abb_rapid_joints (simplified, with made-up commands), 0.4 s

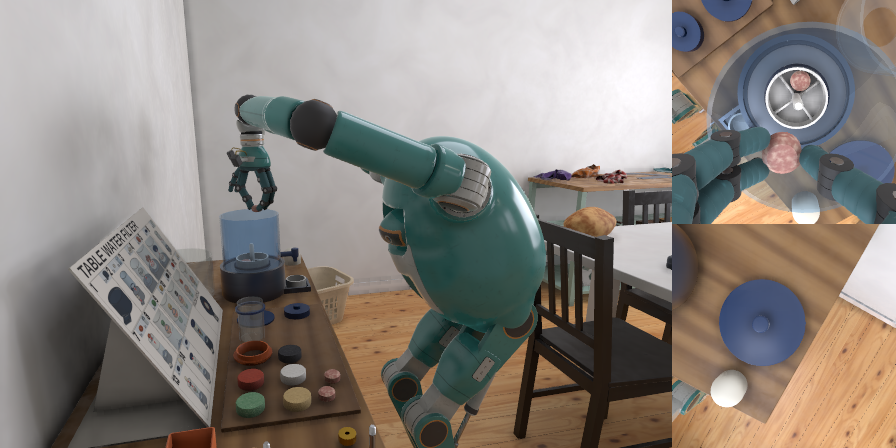R joints 121 92 -76 102 107 -89 97, 518 -324 222, 14 9 -99, 53 -85 0, 126, tips 0 -94 133, 12 93 135, -12 93 134. L joints 137 32 -80 74 -68 96 34, 500 -55 238, -1 1 -100, 78 -62 -1, 19, tips 0 19 145, 12 -17 146, -12 -17 147. Torso joints 382. Base. Camera 515 1054 438, -19 -95 -23, -98 20 -2
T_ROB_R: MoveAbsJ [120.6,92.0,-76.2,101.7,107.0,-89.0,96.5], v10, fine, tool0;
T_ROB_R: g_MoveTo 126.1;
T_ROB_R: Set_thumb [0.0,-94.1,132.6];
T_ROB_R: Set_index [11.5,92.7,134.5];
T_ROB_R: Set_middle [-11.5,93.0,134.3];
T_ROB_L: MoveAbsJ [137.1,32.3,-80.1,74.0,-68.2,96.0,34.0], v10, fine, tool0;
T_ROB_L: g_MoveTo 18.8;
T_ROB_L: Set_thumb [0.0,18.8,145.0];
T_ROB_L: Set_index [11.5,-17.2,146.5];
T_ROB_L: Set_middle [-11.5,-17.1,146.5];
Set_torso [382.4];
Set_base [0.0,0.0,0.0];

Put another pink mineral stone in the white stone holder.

T_ROB_R: MoveAbsJ [120.5,92.1,-76.2,101.7,107.0,-88.9,96.5], v10, fine, tool0;
T_ROB_R: Set_thumb [0.0,-94.3,132.4];
T_ROB_R: Set_index [11.5,93.1,134.3];
T_ROB_R: Set_middle [-11.5,92.5,134.6];
T_ROB_L: MoveAbsJ [130.9,29.0,-84.7,76.6,-73.0,86.9,36.4], v300, fine, tool0;
T_ROB_L: g_MoveTo 3.6;
T_ROB_L: Set_thumb [0.0,12.6,143.3];
T_ROB_L: Set_index [11.5,-11.2,144.4];
T_ROB_L: Set_middle [-11.5,-10.6,144.3];
